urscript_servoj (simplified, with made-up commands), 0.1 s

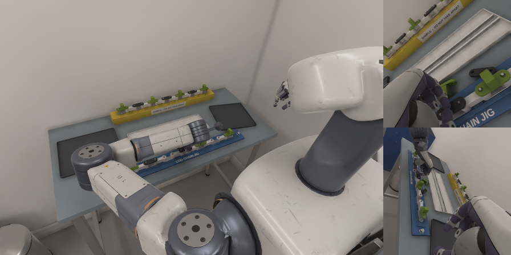R joints 57 101 -57 105 142 -62 -67, 419 -410 201, 13 22 -97, 48 84 26, 15, tips 15 26 124, 15 67 125, 6 44 74, -10 40 66, -21 39 59. L joints 76 23 -93 113 38 -88 92, 499 1 37, -1 0 -100, -100 1 1, 0, tips 17 -38 106, 19 -52 108, 7 -44 74, -10 -40 66, -21 -39 60. Torso joints 681. Base. Camera -21 321 712, 62 -41 -67, -49 -87 8
right: servoj([0.9944, 1.7611, -0.9947, 1.8350, 2.4830, -1.0779, -1.1651])
right: rq_move(216)
right: set_thumb([0.015, 0.026, 0.124])
right: set_index([0.015, 0.067, 0.125])
right: set_middle([0.006, 0.044, 0.074])
right: set_ring([-0.010, 0.040, 0.066])
right: set_little([-0.021, 0.039, 0.059])
left: servoj([1.3204, 0.3951, -1.6173, 1.9698, 0.6616, -1.5396, 1.6015])
left: rq_move(255)
left: set_thumb([0.017, -0.038, 0.106])
left: set_index([0.019, -0.052, 0.108])
left: set_middle([0.007, -0.044, 0.074])
left: set_ring([-0.010, -0.040, 0.066])
left: set_little([-0.021, -0.039, 0.060])
set_torso([0.681])
set_base([0.000, 0.000, 0.0000])

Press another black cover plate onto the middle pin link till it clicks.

right: rq_move(217)
right: set_thumb([0.015, 0.025, 0.124])
right: set_middle([0.006, 0.044, 0.075])
left: servoj([1.3195, 0.3950, -1.6179, 1.9692, 0.6606, -1.5389, 1.6016])
left: rq_move(254)
left: set_thumb([0.017, -0.042, 0.106])
left: set_index([0.019, -0.051, 0.107])
set_base([0.000, 0.000, -0.0001])
